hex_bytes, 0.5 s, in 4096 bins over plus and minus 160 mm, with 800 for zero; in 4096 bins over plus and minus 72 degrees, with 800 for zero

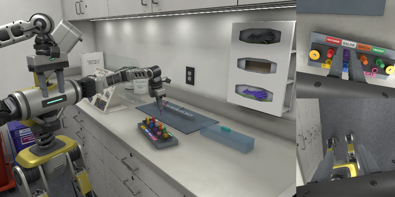R -314 204 740, 0 100 0, -63 0 -77, 47. L 51 462 1255, 14 99 6, 38 0 -92, 11. Base. Camera 610, -1 31 95, 100 4 0

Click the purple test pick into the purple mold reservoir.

80080080080080080093A4F1AFF8A6800800800FED800800800
